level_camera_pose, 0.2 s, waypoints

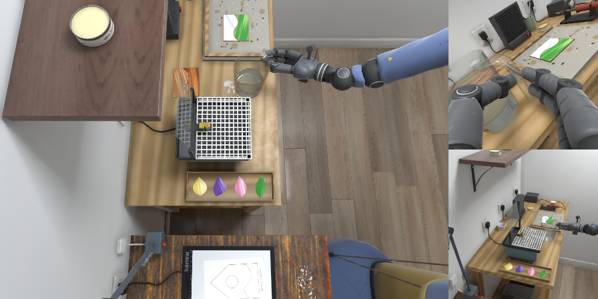R 165 956 587, -84 30 46, 55 47 69, 11, tips 0 -21 176, 15 5 176, -15 19 178. Camera 1900, 0 97 25, 100 0 0
R541739397416530546555547569011t500500500i500500500m500500500

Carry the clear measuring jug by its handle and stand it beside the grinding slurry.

R541739397416530546555548569022t500494500i500511501m500507500
